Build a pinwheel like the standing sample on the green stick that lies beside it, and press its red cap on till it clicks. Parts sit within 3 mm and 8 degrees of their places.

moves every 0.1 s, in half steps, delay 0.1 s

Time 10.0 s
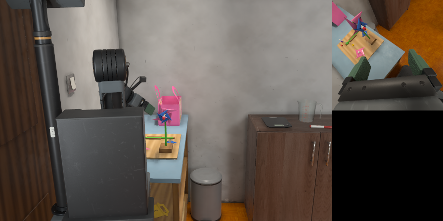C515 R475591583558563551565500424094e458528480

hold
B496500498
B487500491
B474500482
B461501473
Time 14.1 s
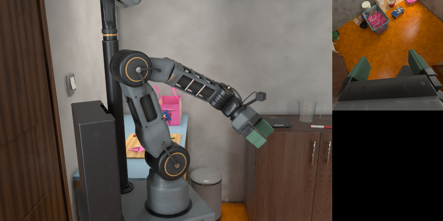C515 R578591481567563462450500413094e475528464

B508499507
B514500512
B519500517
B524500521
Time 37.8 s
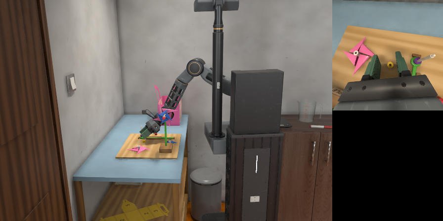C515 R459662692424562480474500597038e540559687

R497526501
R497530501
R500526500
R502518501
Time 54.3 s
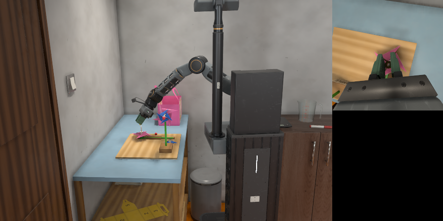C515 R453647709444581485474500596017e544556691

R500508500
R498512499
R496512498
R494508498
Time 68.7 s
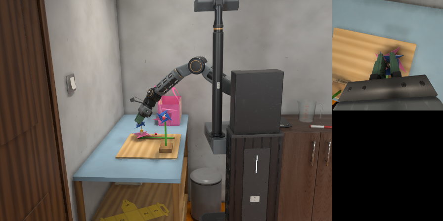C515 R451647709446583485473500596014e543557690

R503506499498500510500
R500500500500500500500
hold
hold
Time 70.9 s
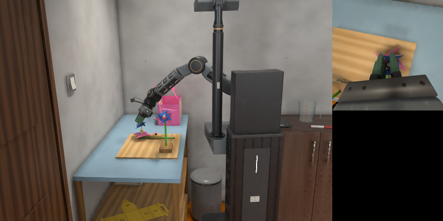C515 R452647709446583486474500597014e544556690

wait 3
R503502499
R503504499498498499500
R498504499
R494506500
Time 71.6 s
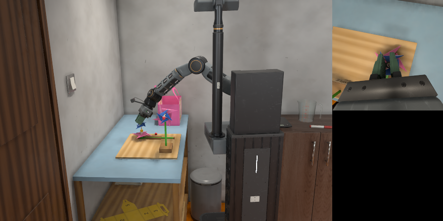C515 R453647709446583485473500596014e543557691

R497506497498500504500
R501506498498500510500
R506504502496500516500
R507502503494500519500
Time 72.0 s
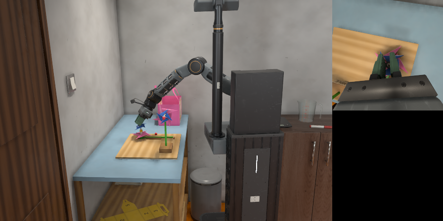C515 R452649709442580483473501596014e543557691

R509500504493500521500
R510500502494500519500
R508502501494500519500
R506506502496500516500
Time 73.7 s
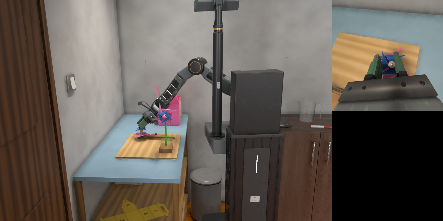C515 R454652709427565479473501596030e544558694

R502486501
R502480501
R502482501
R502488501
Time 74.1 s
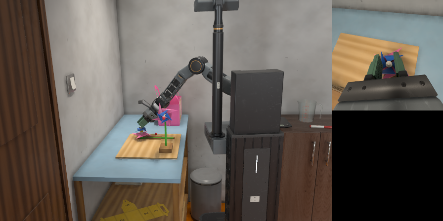C515 R455649709427565479473501596030e545556694

hold
hold
hold
R515492506
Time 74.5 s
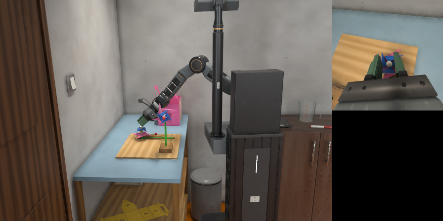C515 R455649709427565479473501596030e546556694

R532488516500502500504
R556500532499510502500
R574520546500516504507
R574544555500518504500
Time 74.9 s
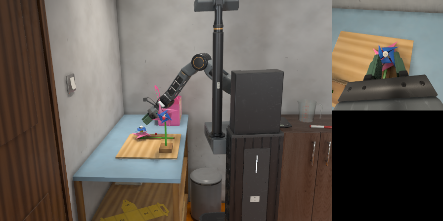C515 R466649716425564485480500598037e551551697

R563562552498518504500
R540560534499512502500
R519544517499506502500
R508522506500504500500
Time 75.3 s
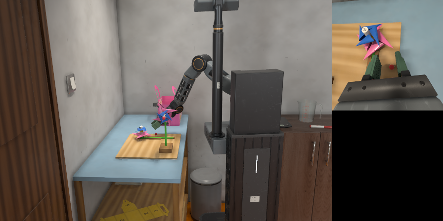C515 R475660724422562491489500599037e550556703

hold
hold
hold
R499508502500500500490
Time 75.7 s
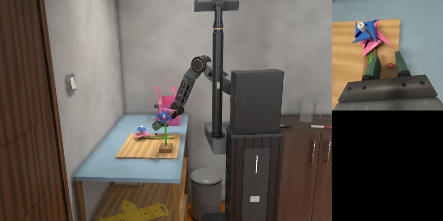C515 R476661724422562492490500600037e550556703

R499518502
R502526501
R502530501
R502526501
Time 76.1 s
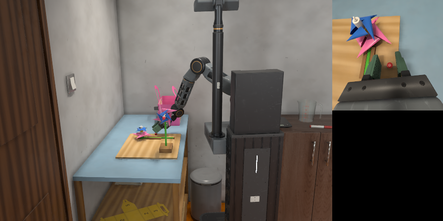C515 R476666724422562492490500600030e548560705

R500520500
hold
hold
hold
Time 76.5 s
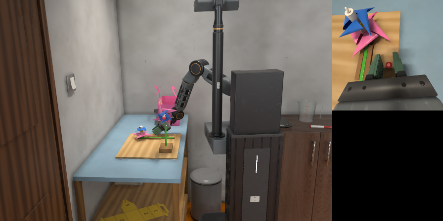C515 R476669724422562492490500600027e547562705

R502500501500500500473
hold
R500500500
hold
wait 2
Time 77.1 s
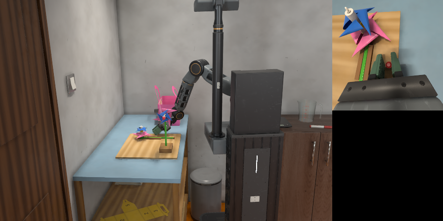C515 R476669724422562492490500600015e547562705

hold
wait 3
R500484500
R497464497
R487436490500496500500
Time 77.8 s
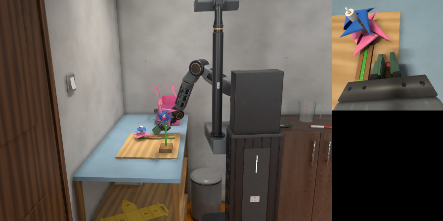C515 R476667724422562492490500600014e548559704

R471416481500494500500
R455414468500490500500
R440424457500486500500
R429444453500484500500
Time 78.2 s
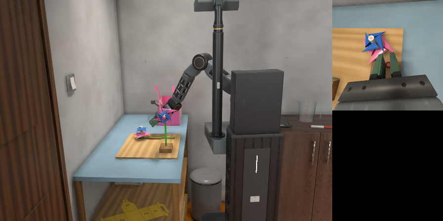C515 R468650719423562488484500599014e551551697

R428464450501484503500
R446492462499488502500
R468512478500494500500
R486514492500496500500
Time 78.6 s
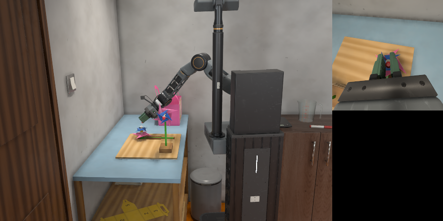C515 R455645710424562480474500597014e547554693

hold
R502500501
hold
hold
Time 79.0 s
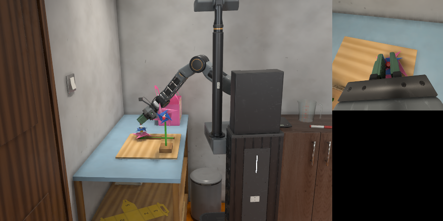C515 R454646709425562479473500596014e546555694

R502504501
R502508501
R502512501
R502510501
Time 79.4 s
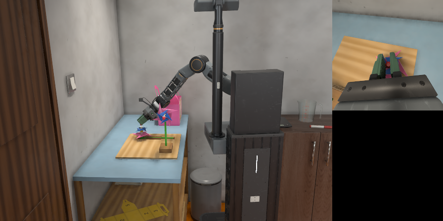C515 R454648709425562479473500596014e546555694

R500510500
R500510500
hold
R500500500
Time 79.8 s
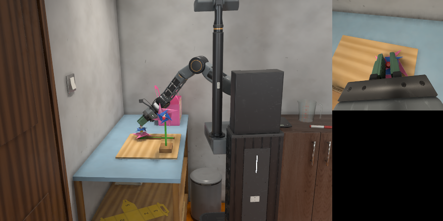C515 R454649709424562479473500596014e545556694

R500500500
hold
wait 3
R500504500
R500506500
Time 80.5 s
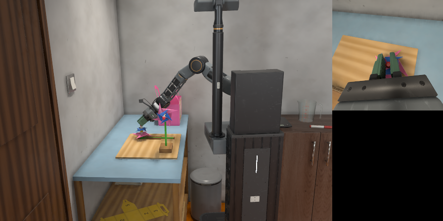C515 R454649709424562479473500596014e545556694

R502508501
R502512501
R500514500
R501516498
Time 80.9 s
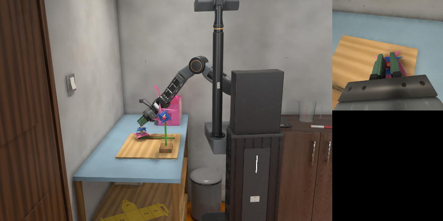C515 R454649710424561479473500596014e545557694

hold
hold
R502508501
R502502501499502497517
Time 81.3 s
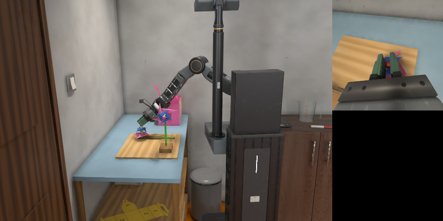C515 R454649709424561479473500596014e545557694

R500500500
hold
hold
hold
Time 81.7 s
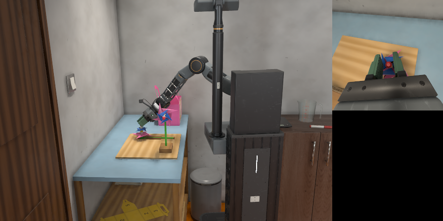C515 R454649709424562479474500597031e545556694

hold
R502498501500500500504
R508486501
R519472506500500500511
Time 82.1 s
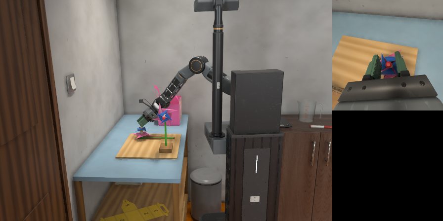C515 R455648710424562479474500597035e546555694

R538454512
R557440515500500500513
R568438518
R572444520500498500507
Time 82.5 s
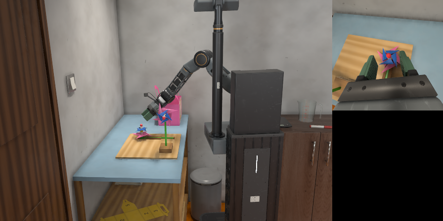C515 R466636713424562480474500597057e556545693

R556462517
R537478511
R518490503
hold
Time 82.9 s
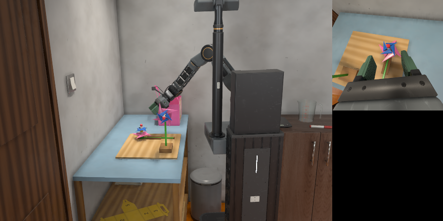C515 R475630715424562479473500596062e563539693

hold
hold
hold
hold
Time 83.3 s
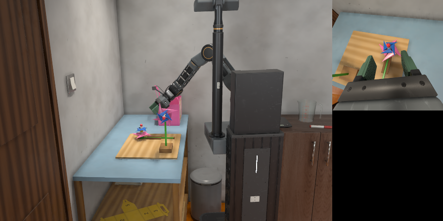C515 R475630715424562479473500596062e563539693

hold
hold
hold
hold
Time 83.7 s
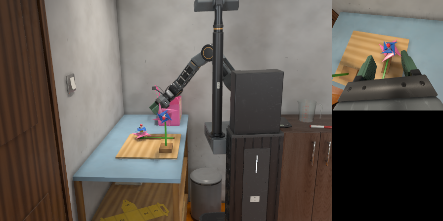C515 R475630715424562479473500596062e563539693

done
